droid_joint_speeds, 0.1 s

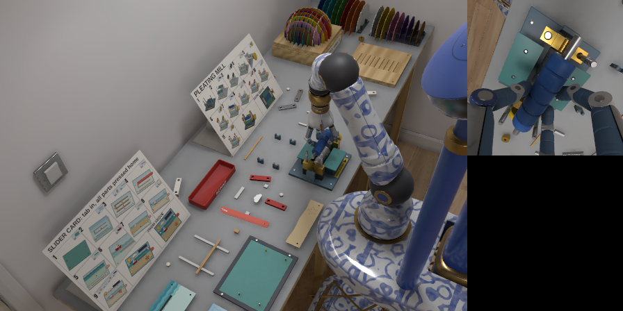R joints 5 30 -38 118 24 43 -59, 365 -238 122, -6 1 -100, 100 2 -6, 32, tips 0 -29 147, 16 14 143, -16 14 144. Torso joints 579. Base. Camera -66 815 1290, 42 -54 -73, -84 -53 -9

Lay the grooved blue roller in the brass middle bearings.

[0.05, 0.04, 0.04, 0.02, 0.04, -0.06, -0.05, 0.88, 0.000, 0.000, 0.000, -0.008, 0.010, -0.004, 0.000, 0.000, 0.000, 0.001, 0.000, 0.000, 0.00]
